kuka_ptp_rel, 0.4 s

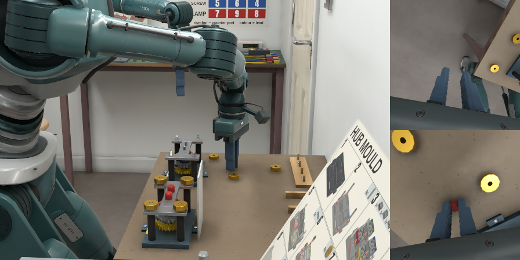R joints 80 -7 -109 69 -94 70 -73, 425 100 16, 0 0 -100, -48 -88 0, 13. L joints 93 86 -100 133 -95 84 -132, 311 332 150, 1 0 -100, 2 -100 0, 20. Torso joints 393. Base. Camera 248 -1188 485, 6 96 -28, 100 -7 -1

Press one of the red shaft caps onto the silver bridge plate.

R: PTP_REL {A1 6.35, A2 2.57, A3 3.76, A4 8.73, A5 2.84, A6 4.57, A7 3.20}
R: GRIP(0.2)
